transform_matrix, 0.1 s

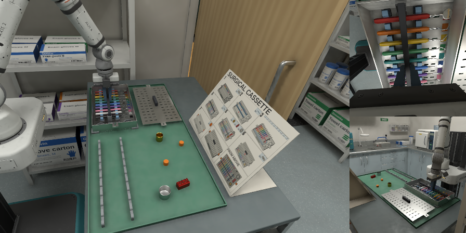R 436 207 52, 0 -6 -100, 100 0 0, 11. Base. Camera 436 -720 640, 29 75 -60, 95 -29 10
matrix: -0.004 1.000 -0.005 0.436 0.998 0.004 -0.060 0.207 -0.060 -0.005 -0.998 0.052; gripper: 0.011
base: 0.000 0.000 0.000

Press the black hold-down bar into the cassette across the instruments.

matrix: -0.004 1.000 -0.004 0.436 0.998 0.004 -0.060 0.207 -0.060 -0.005 -0.998 0.049; gripper: 0.000
